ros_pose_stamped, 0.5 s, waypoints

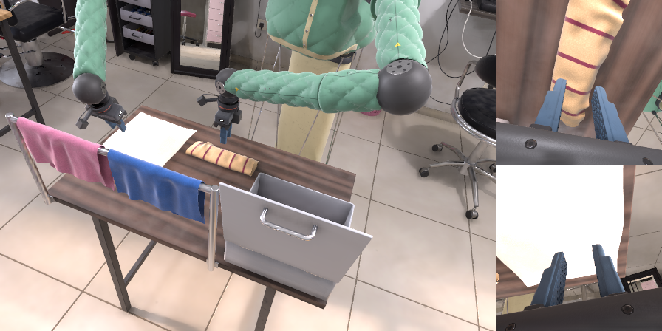R 777 -287 865, -38 -11 -92, 28 -96 -1, 30. L 572 15 869, 1 0 -100, -95 -32 -1, 30. Camera 1330 587 1653, -62 -38 -69, -60 80 10
right_pose: {position: {x: 0.7771, y: -0.2871, z: 0.8648}, orientation: {x: 0.969, y: 0.140, z: -0.201, w: 0.026}}
right_gripper: {position: 0.0301}
left_pose: {position: {x: 0.5723, y: 0.0154, z: 0.8685}, orientation: {x: -0.813, y: 0.582, z: -0.004, w: 0.005}}
left_gripper: {position: 0.0302}

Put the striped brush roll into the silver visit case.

right_pose: {position: {x: 0.7862, y: -0.2896, z: 0.8625}, orientation: {x: 0.966, y: 0.139, z: -0.216, w: 0.028}}
left_pose: {position: {x: 0.5739, y: 0.0146, z: 0.8672}, orientation: {x: -0.801, y: 0.599, z: 0.000, w: 0.001}}
